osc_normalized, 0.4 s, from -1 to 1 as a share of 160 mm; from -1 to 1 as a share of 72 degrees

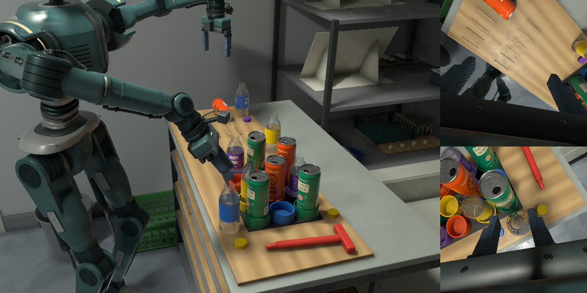R 595 -168 199, 55 17 -82, 29 -96 0, 42. L 359 429 334, -1 0 -100, 87 -50 0, 110. Base. Camera 888 -1073 763, -29 84 -46, 95 32 -2

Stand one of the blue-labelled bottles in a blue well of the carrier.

[-0.004, -0.002, -0.256, 0.000, 0.000, 0.000, 0.30, 0.000, 0.000, 0.000, 0.000, 0.000, 0.000, -1.00, 0.000, 0.000, 0.000]
